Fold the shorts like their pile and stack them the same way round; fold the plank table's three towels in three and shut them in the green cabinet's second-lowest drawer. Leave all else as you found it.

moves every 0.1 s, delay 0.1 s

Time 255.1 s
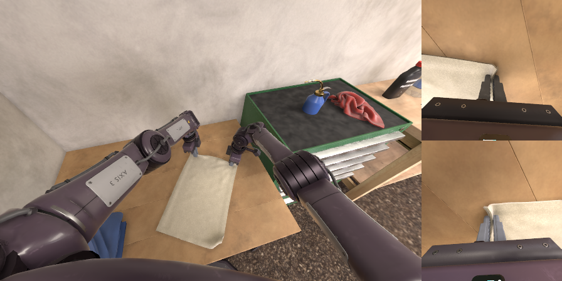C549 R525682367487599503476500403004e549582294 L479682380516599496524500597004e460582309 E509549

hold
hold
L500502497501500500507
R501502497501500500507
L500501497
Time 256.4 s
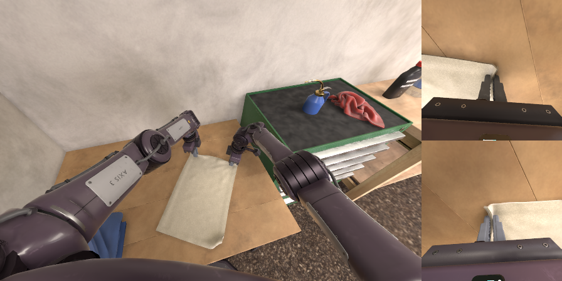C549 R525682367487599503476500403005e549582294 L479682380516599496524500597005e460582309 E509549

hold
R501502497500500500490 L500502496501500499490
R501501497 L500501496
R500496497501500500500e503503499 L498498495e494495503
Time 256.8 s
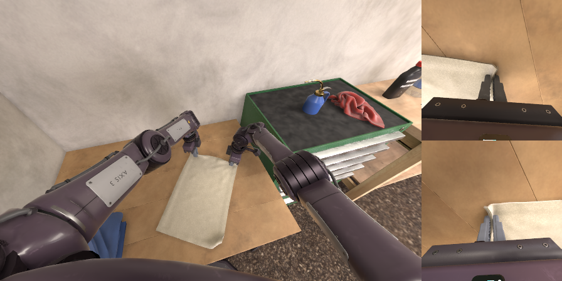C549 R525682367487599503476500403005e549582294 L479682380516599496524500597005e460582309 E509549

R500490496e509507497 L498493493e486486508
R500484492501500500500e519514494 L497487489e470478512
R499479488502500499500e526517492 L497480487502500499500e457476512
R497477484503500499500e529517490 L497474484504500498500e449479506
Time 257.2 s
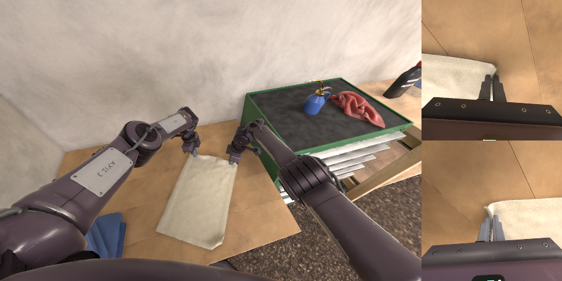C549 R525678365488599504476501403004e554586291 L478679378517599497524499597004e451575312 E509549

R496474482505500499500e526515489 L496473481504500498500
R495476480505500499500 L496476480505500498500
R495479480506500499500 L496479479506501499500
R494482479507500499500 L496483478507501499500
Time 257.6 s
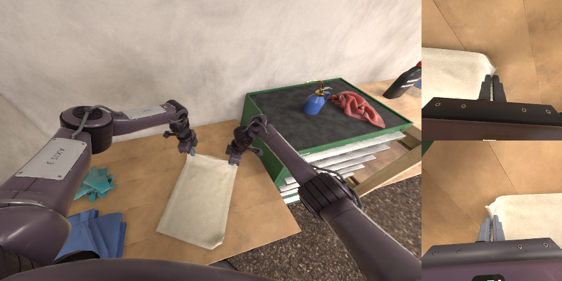C549 R524669359490599511476508403004e568595286 L476669372519598504523492597004e426566313 E509549

R494485477508500498500 L495486476508500498500
R493488474508499498500 L493488473508500497500
R492489472508499498500 L493489472508500497500
R492492472508500498500 L494492472508500497500
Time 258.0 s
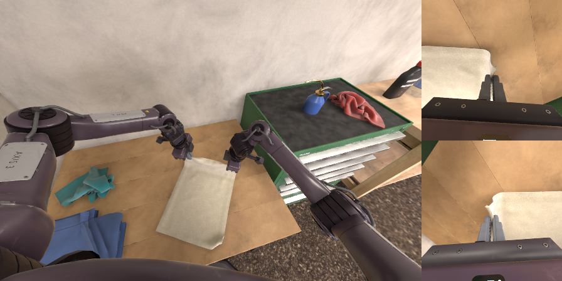C549 R521662349492597522476520405004e575603277 L474662362521597515523480595004e408562306 E509549

R493496473508500498500 L494496472508500498500
R494500474509500498500 L493501473509500498500
R493505473509500497500e510513477 L493505473509500498500
R493509473509500498500e512510477 L493508473508500498500
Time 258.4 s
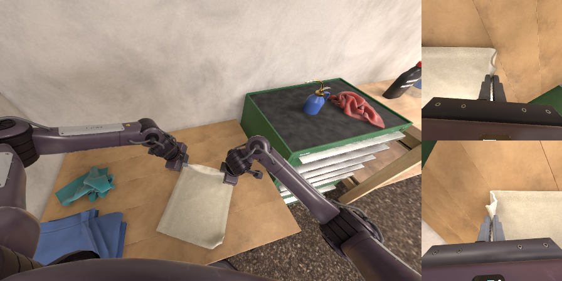C549 R518660337495594534477533408004e581609269 L471660350524593527522467592004e395562297 E509549

R493512474509500498500 L493512473508500498500
R494513476509500498500 L494514476509500498500e486506483
R494514478508500498500 L495516478509501498500e489506485
R495517480508499498500 L496517480509501497500e492509486
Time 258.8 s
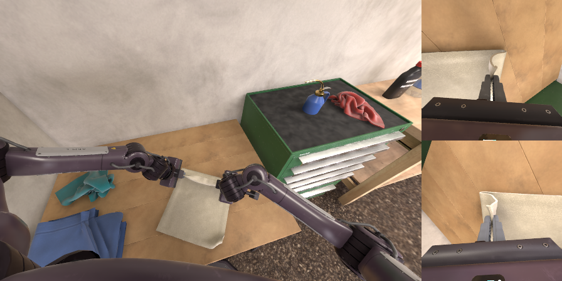C549 R514665326499589546478545413004e588610262 L467665339527588539521455587004e387565288 E509549

R496518482509499499500 L496518481509500497500
R498518485508500499500 L497518484508500498500
R499517487506500499500 L498517488507500498500
R498514490505500499500 L499514491506500498500
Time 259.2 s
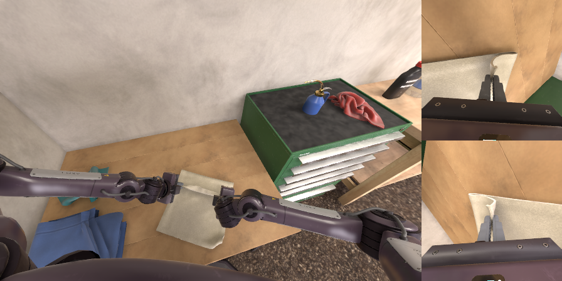C549 R512673319501582557480556419004e594600270 L466674331530582549520444581004e384569283 E509549

R500511493504500499500 L499510493504500499500
R500506496 L500505496
R501502498501500500500 L501501498502500500500
hold
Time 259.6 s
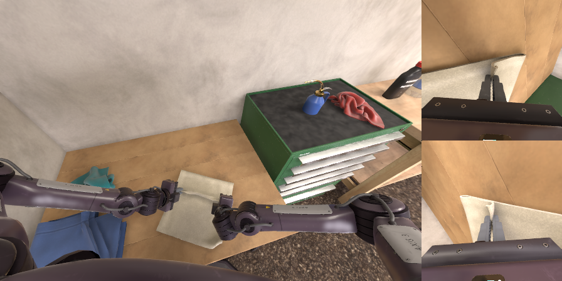C549 R512678316502579561481560423004e592596276 L465679329531578553519440577004e385573282 E509549

L501499499
hold
R500499499
L500500500
L501500502
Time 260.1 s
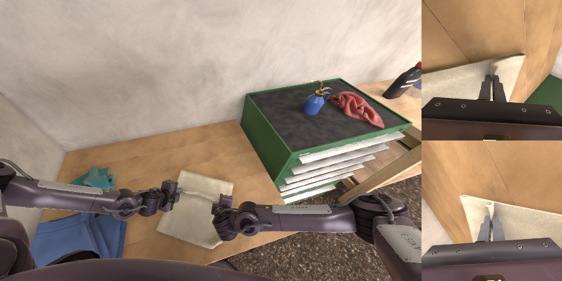C549 R512678316502579561481560423004e592596276 L465679329531578554519439577004e385573282 E509549

L502500502
hold
hold
hold
R501499499500500500518 L501499499500500500518
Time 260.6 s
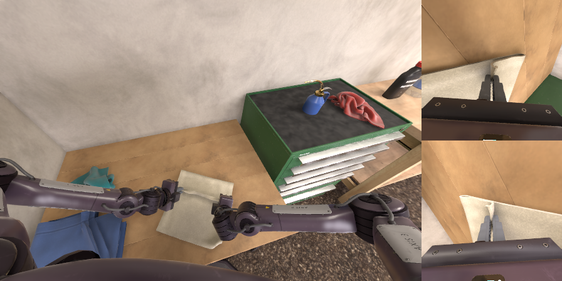C549 R512678316502579561481560423004e591596276 L465679330531578554519439577004e386573283 E509549

hold
hold
R500500499501500500500
hold
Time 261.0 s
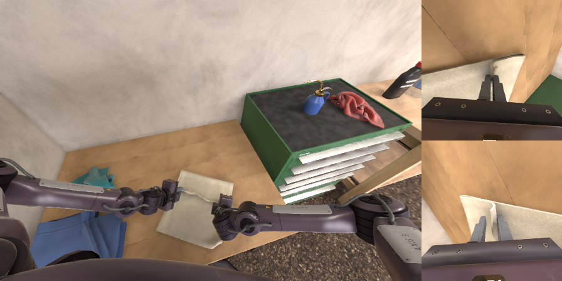C549 R512678316502579561481560423022e592596276 L465679330531578554519439577012e386573283 E509549

hold
R501499499 L500501498
hold
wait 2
R500500499499500500500 L500501498499500500500
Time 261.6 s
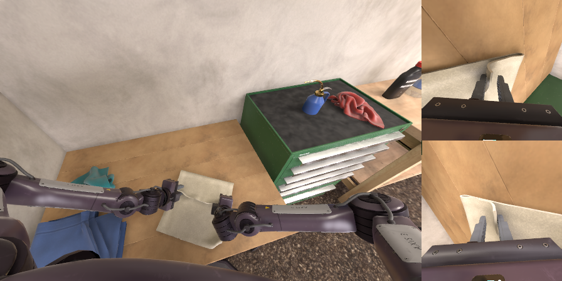C549 R512678316502579562481561423022e591596276 L465679330532578554519439577021e385573283 E509549

R500500498497500501500 L500500498497500501500
R500499497496500501500 L500500497495499502500
R500499497494500502500 L500499496494499502500
R500499496492500502500 L499499496492500503500
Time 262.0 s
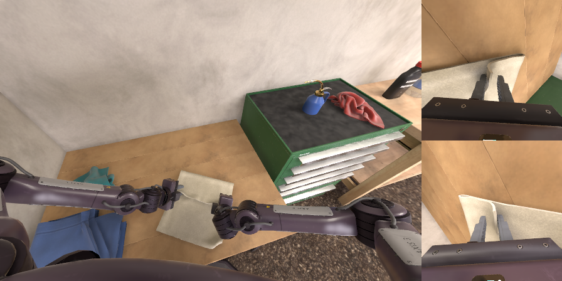C549 R511678316502581559481558421022e592598273 L465679330530580552519442579022e386573283 E509549

R500499495491500502500 L499499496490500504500
R500500495490500502500 L499498495489500504500
R500500495489500503500 L498498494489500503500
R499500494489501503500 L498499494489499503500e508495512
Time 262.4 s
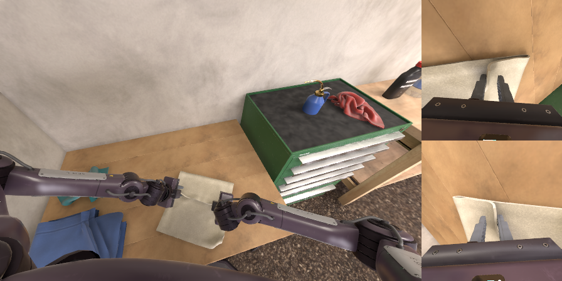C549 R511678314499588547479545413022e592607263 L465679328526588540521455587022e386570285 E509549

R499501493489501502500 L499500493489499504500
R499501492489500502500 L499500493489500504500
R499501492489500503500 L498500492489500503500
R499501490489500503500 L498500491489500503500
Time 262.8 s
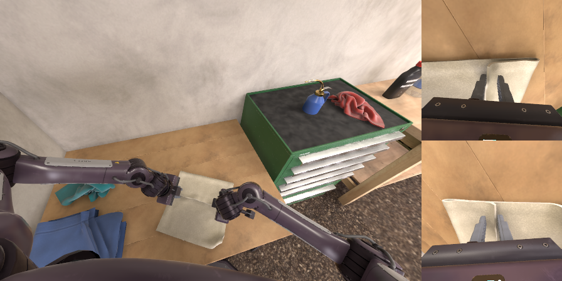C549 R510678311495595531477529407022e585616255 L464678325522595524522471593022e389568289 E509549

R498501489489500503500 L498500489489500503500
R495499487490500503500e490496514 L498500487489500503500
R495497483490500503500e507479535 L497499483489500503500
R497496479490500502500e514473538 L496496479490500503500
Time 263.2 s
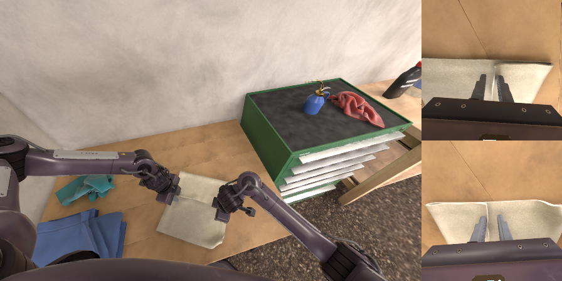C549 R509679307490598515476512404022e578618256 L462679321518598508523488597022e392568293 E509549

R498493476492500501500e511477528 L495492476493500502500
R495489474496500501500e509480522 L495488474496500501500
R495485474e508479522 L495485473
R495482475499500500500e505477523 L494482475
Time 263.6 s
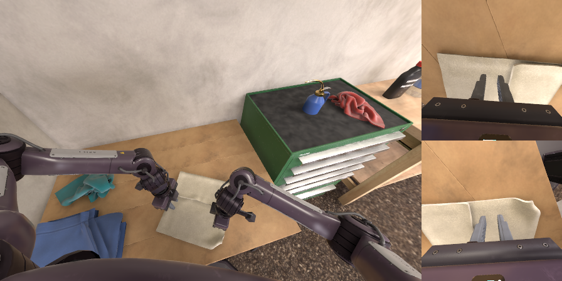C549 R507676297488599504476501403022e584608268 L460676310515599497523500597022e390567291 E509549

R495481477e502476523 L495481478
R496483481e500478521 L496483481
R498485485e499482517 L497485484
R499489489e498487512 L498489489
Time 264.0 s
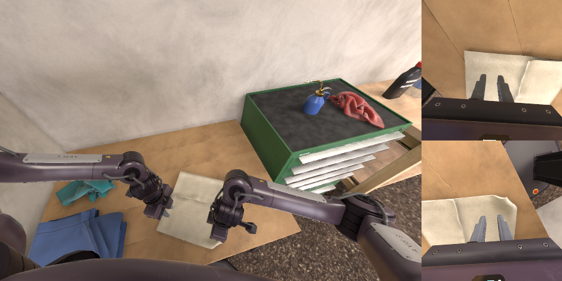C549 R505668287488599504476501403022e585598278 L458668301515599497523500597022e385563286 E509549

R499494494e499493506 L500494495
L501498498
hold
R501500499
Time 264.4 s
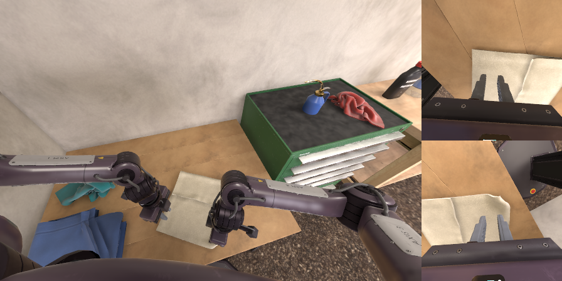C549 R504665285488599503476501403022e585595281 L457665299515599497523500597022e383562284 E509549

hold
hold
R501499498 L501500498
hold
R501500498
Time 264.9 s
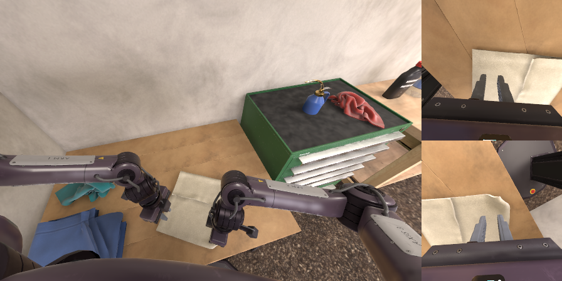C549 R504665284488599503476500403022e585595281 L457665298515599497523500597022e383562284 E509549

hold
hold
R499505504500500500513e498495505 L499502497500501500513
R497511509e496490509 L498504496500501501500
R496516512500500499500e493490510 L498507495
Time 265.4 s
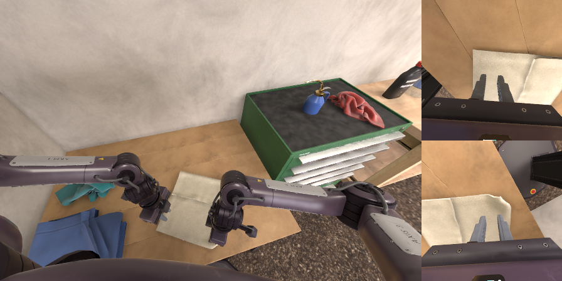C549 R504667286489599503476500403022e585594282 L457666298515599496524500597022e383562284 E509549

R496519511e492492509 L498509494501500501500
R497518507e494498504 L497511493501500502500
R500516503500500500500e496503500 L497510492
R503515495 L498510492500500501500
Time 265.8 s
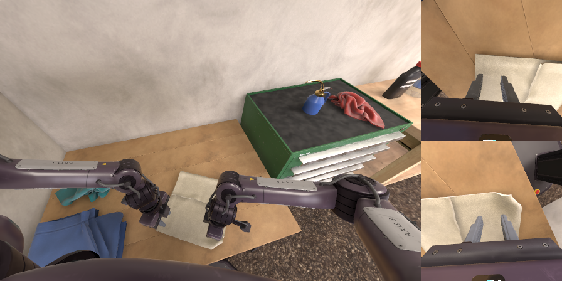C549 R502675290490599503476500403035e582591285 L456671295512599497524500597035e384564284 E509549

R504513489500500500500 L498510492
R505509483 L499510492
R504504479 L499510492
R504501477 L499510492
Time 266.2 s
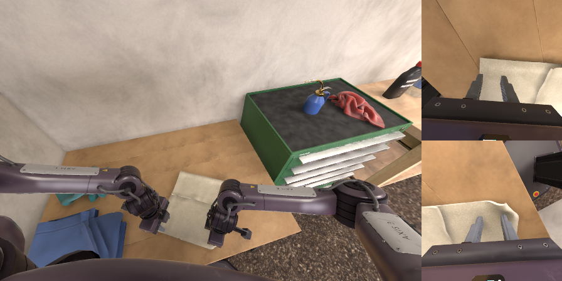C549 R503680285490599502476500403035e582594283 L455675292512599497524500597035e384566283 E509549

R503501477 L499509492
R501500480 L499508493
R500499485 L500505495
L500502497
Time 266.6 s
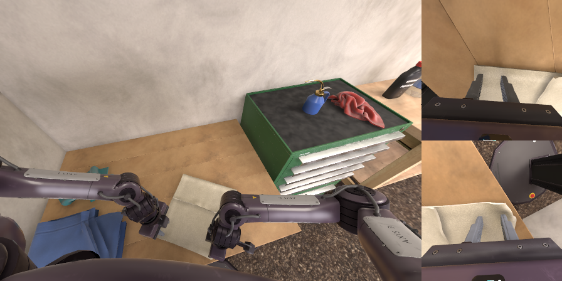C549 R504680276490599503476500403035e584596281 L454679290512599497524500597035e384568283 E509549

R501500497
hold
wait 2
R500500499 L501500499
R500501499 L501501499
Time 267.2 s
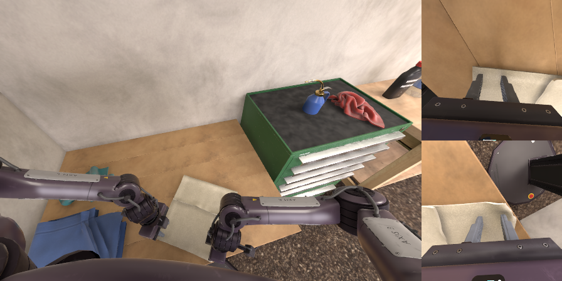C549 R504680275490599502476500403035e584596280 L454680289512599497524500597035e384568283 E509549

hold
hold
R501501499 L501500499
L501501499
hold
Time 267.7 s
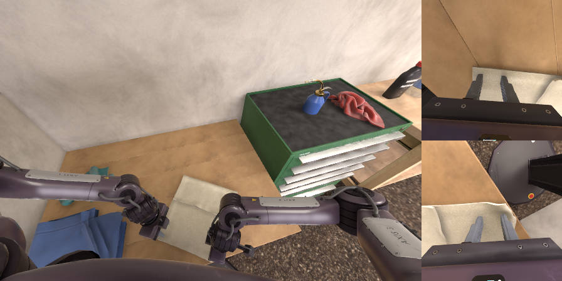C549 R504681275490599502476500403035e584597280 L454680289512599497524500597035e384568283 E509549

hold
L501500500
hold
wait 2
R500496499500501500500 L501497498500502500500
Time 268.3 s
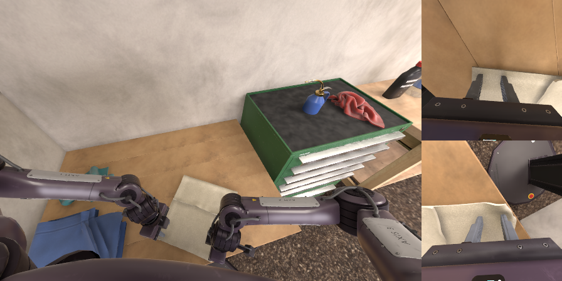C549 R504681275490599502476500403035e584597280 L454681289512599497524500597035e384568283 E509549

R500491499500503500500 L501495498501503500500
R499489499501505500500e498495504 L501493498501503500500
R499489497501506500500e495492507 L501493497500504501500
R496491491e492492510 L502494495500504501500
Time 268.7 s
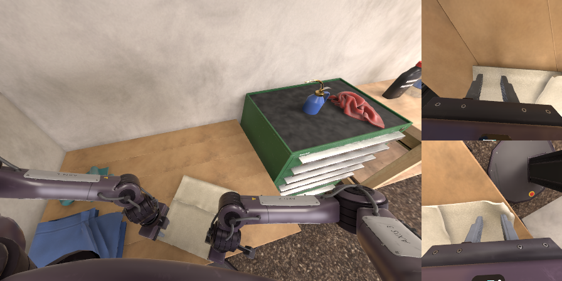C549 R504678275490599503471500404035e583596281 L454679289512599497528500596035e384568283 E509549

R494495486e488492512 L503495493500503500500
R493497482e485493511 L502496488
R493498480e486498506 L502498484
R495503485 L502501486
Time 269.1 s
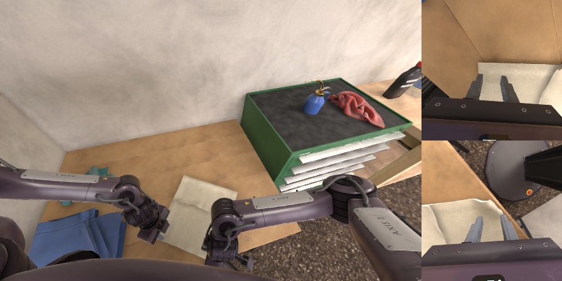C549 R501675269491599504469501405035e578592285 L455677285511599496532500595035e384567283 E509549

R498508492 L502504491
R500511498 L502507496
R501512499 L501508498
R501507499 L501505498
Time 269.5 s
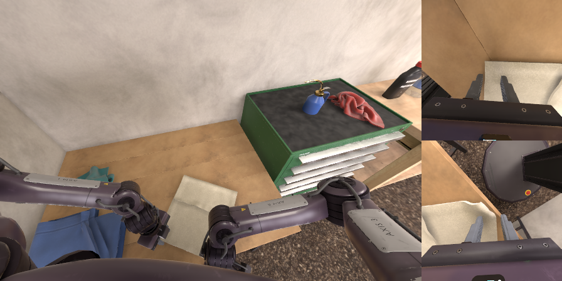C548 R500679266491599504469500405035e576594285 L455679282511599496532500595035e384569283 E509549

R501502499
hold
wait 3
R500500499 L501500500
R500501499 L501501499
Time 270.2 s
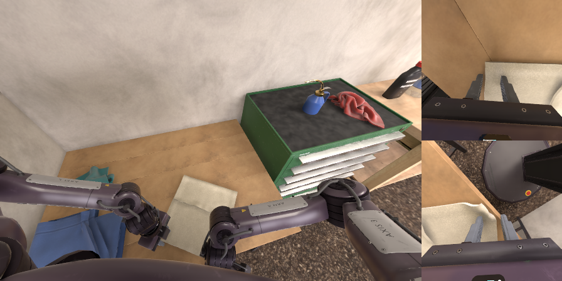C549 R500681266490599503469500405035e577595284 L456680282511599496532500595035e384570283 E509549

R500502499 L501502499
L501502499
R501501499 L501502499
hold
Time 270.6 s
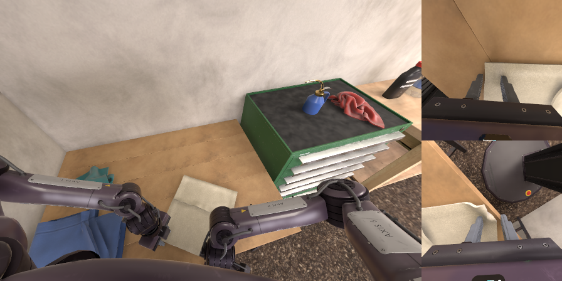C549 R500681266491599504469500405035e576595284 L456681282511599496532500595035e385570283 E509549

L501502499
hold
R501501499
hold
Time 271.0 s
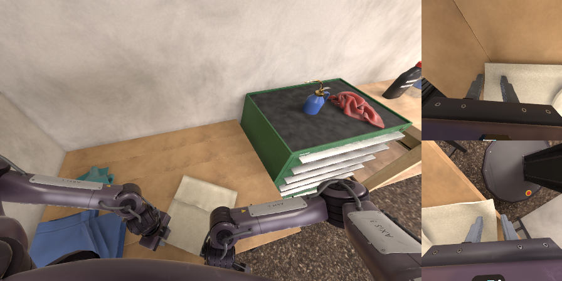C548 R500682266490599504469501405035e577595284 L456682282511599497532500595035e385570284 E509549

hold
R501501499500500500497 L500501498500500500497
hold
L501502499
R500501499499500500497 L501502498499500500497
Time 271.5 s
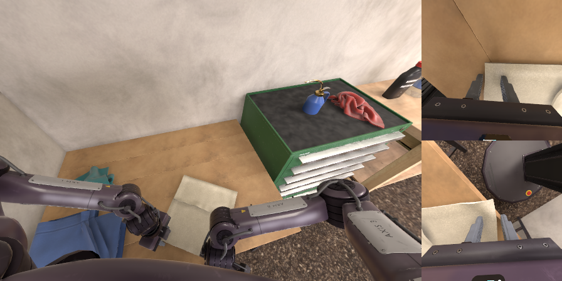C548 R500682266491599504469501405032e576595284 L456682282511599497532499595032e385570283 E509549

L500502498
R500500498500500500497 L500502498499500500497
hold
R500501498500500500497 L500502497500500501497
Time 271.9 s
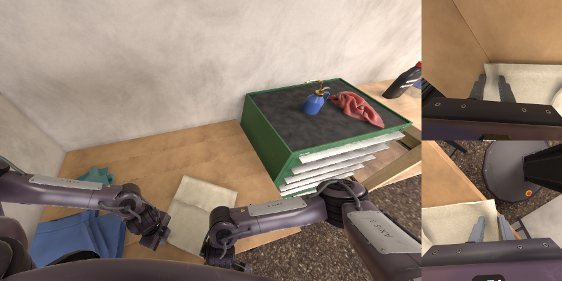C548 R500682266491600504469501405027e576596284 L456682283512599497532499595027e385570283 E509549

hold
R501501498499500501497 L499502497499500500497
L499503497
R500502499500500500497 L499503497499500500497
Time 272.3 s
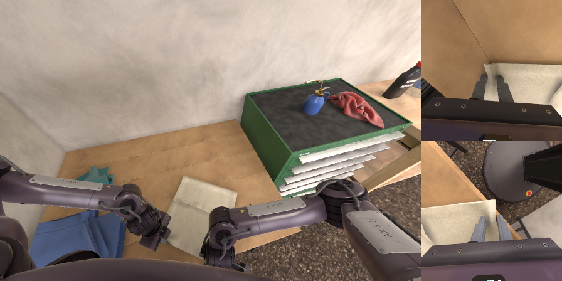C549 R500682266491599504469501405021e576596284 L456682282511599497532499595021e385570283 E509549

hold
R500502498499500500497 L499502497499500501497
L499503497
R501501498500500500497 L500503497499500500497
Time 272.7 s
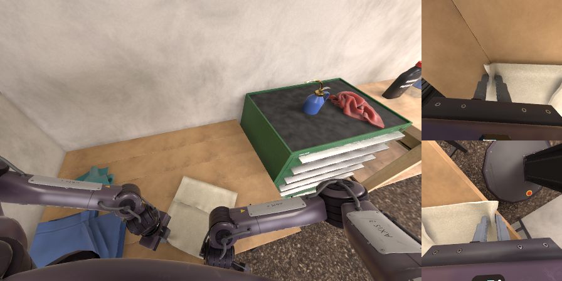C548 R500682266491600504469501405016e576596284 L456682283512599497532499595016e385570283 E509549

hold
R500502498499500501497 L499502496499500501497
hold
R501502498500500500497 L500503498499500500497
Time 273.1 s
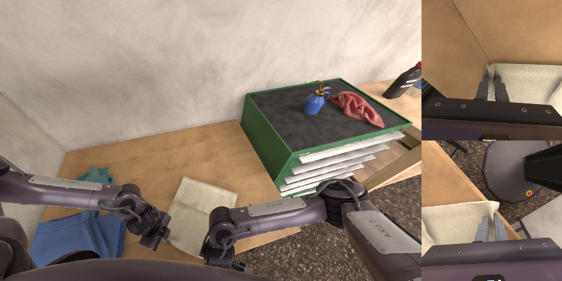C548 R500682266491599504469501405011e576596284 L456682282511599497532499595011e385570283 E509549

hold
R500502498499500500497 L499502498499500500497
hold
R501502498
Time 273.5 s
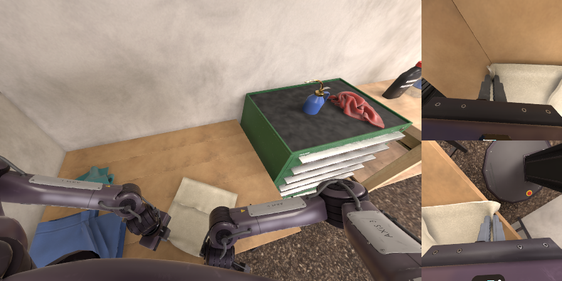C548 R500682267491600504469501405004e576596284 L456682282512599497532499595005e385570283 E509549

hold
L500503498
R501502498500500500507 L500503498500500501507
hold
hold
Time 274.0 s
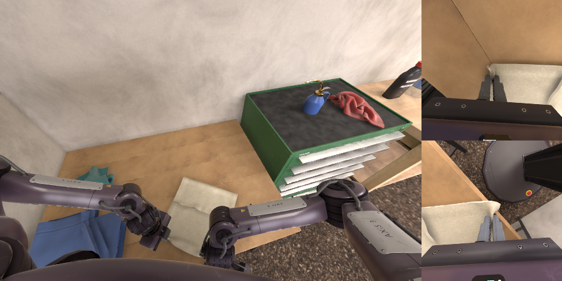C548 R500682267491599504469501405004e576596284 L456682283511599497532499595005e385571284 E509549

hold
R501502498499500500507
hold
hold
hold
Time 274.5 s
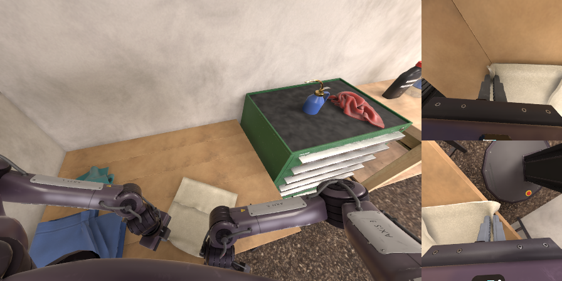C548 R500682267491600503469500405005e576596284 L456682282511599497532499595005e385571284 E509549

R501503498 L499502498
hold
L500503498
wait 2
R501502498500500500490 L500503498499500500490
L500502498
R501498500 L500498499
R502493503 L501493501499499500500
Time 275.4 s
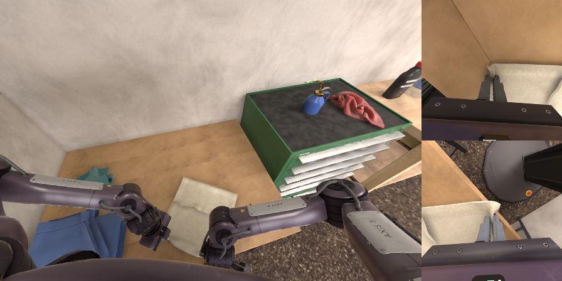C548 R500682266491600504469501405005e576596284 L456682282511599497532500595005e385570284 E509549

R503487506499501501500 L502487504
R504483508 L503482506499500500500
R505480511499500501500e505483508 L504479510498500501500
R505477513498500500500e503472516 L505477513
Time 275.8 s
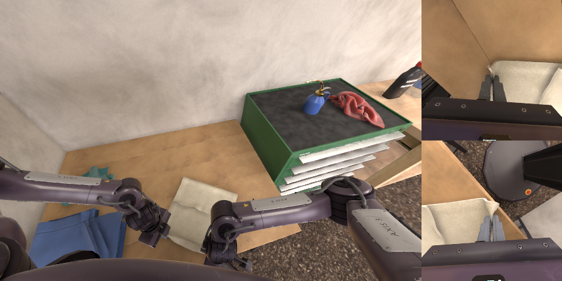C549 R501677269490599503468499405004e578593285 L457677284511599495532501595004e384568283 E509549

R505476516498500501500e503464518 L505477517498500501500
R506478518497500501500e507467513 L506478519497500501500
R507481519496500501500 L507481520496500501500
R507483521496500502500 L507484521495500502500
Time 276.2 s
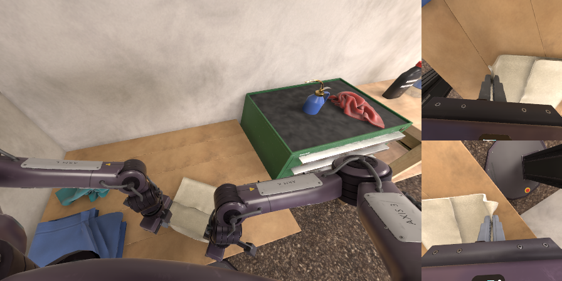C549 R503667276489599499468496405004e581580292 L459667292511599492532504595004e386565287 E509549

R508485523495500502500 L508485523494500502500
R509486524494500502500 L509486525494500502500
R509488525494500502500 L509488525494500503500
R509491526494500502500 L508491526494500503500e522495521
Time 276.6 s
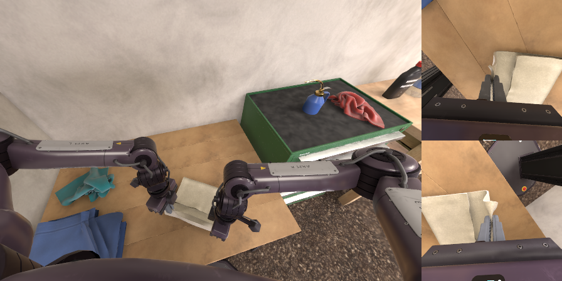C549 R506660287486599492468488406004e586574291 L461660302508598484531513594004e392562294 E509549

R508495526494500502500 L508495525494500502500e524493521
R508499526494500502500 L508499525494500502500e528491522
R508504525494500502500e497494503 L508504525495500502500e530495521
R508508525494500503500e493490506 L508509525495500502500e531497520
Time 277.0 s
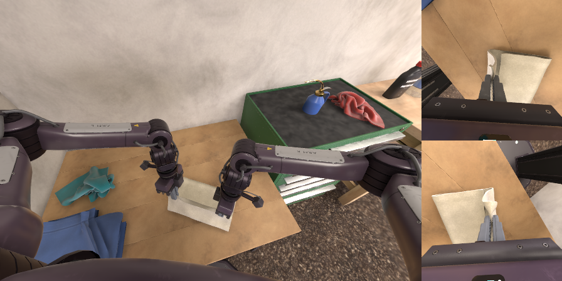C549 R509658299484597482469478408004e588571291 L465658314505597474531523592004e402560303 E509549

R508512525494500502500e490494506 L508512524494500502500e536499519
R508513524494500502500e487501506 L508513525495500502500e538503516
R508515522494500502500 L507515523495500503500
R507516521495500502500 L506516521495500503500
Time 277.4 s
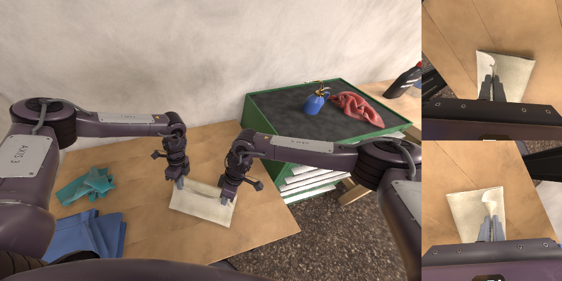C549 R512663310480594473470468410004e584569293 L468663325502594466530532590004e416559310 E509549

R506517519496500502500 L506516519495500502500
R506517517496500502500 L505517516496500501500
R505516514496500501500 L504517514497500501500
R504514511497501501500 L503515511497500502500
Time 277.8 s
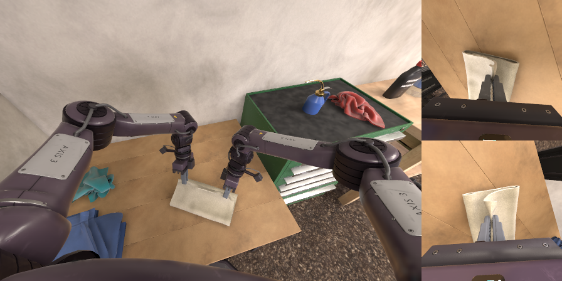C549 R515670319478591466471460413004e576572295 L470671334499591458529540587004e432565314 E509549

R503512507498500501500 L503512507498500501500
R503509505498500500500 L503508505499500501500
R501505502499500500500 L501504502
hold
